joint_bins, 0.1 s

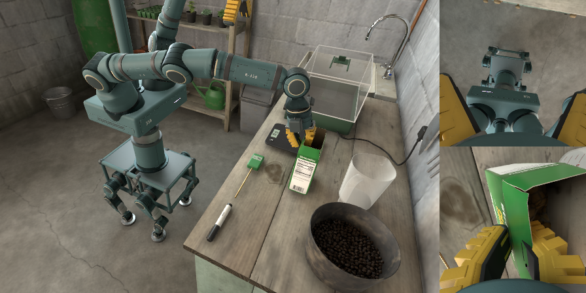R joints -4 69 12 32 -36 66 -74, 807 -120 162, 31 0 -95, 95 -1 31, 4. L joints -35 26 -3 70 -16 95 33, 507 10 448, 0 0 -100, 0 -100 0, 87. Torso joints 116. Camera 835 -781 635, -33 70 -64, 89 45 3

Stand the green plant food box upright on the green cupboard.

132 122 128 134 129 127 127 0 128 128 128 127 128 128 128 254 128
